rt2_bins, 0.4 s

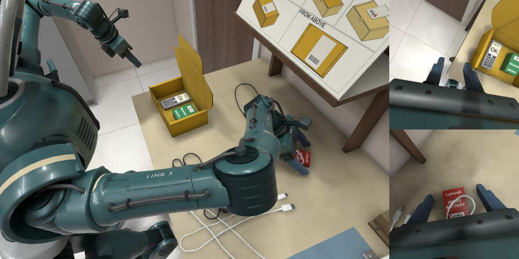R 605 -338 19, 42 -56 -72, -80 -60 0, 88. L 373 240 140, 42 2 -91, 6 -100 0, 40. Base. Camera 160 -525 624, 32 58 -75, 83 -56 -8

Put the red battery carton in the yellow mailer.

0 128 128 128 128 128 128 168 128 128 128 128 128 128 162 128 128 128
